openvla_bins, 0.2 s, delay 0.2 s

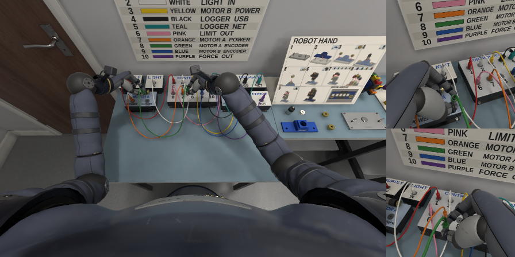R -18 -160 657, -57 35 74, 4 -89 45, 2, tips 15 34 125, 16 57 126, 6 45 64, -11 42 56, -22 41 51. L -212 -158 656, 57 36 74, 3 89 -45, 1, tips 9 -34 124, 17 -55 126, 7 -45 64, -10 -43 57, -22 -42 51. Base. Head 0 63. Camera 666, 0 -45 -89

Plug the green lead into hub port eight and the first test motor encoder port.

130 121 132 128 141 154 0 128 128 128 128 128 128 128 128 128 128 128 128 128 128 128 125 124 130 128 121 114 0 128 128 128 128 128 128 128 128 128 128 128 128 128 128 128 128 128 128 128 128
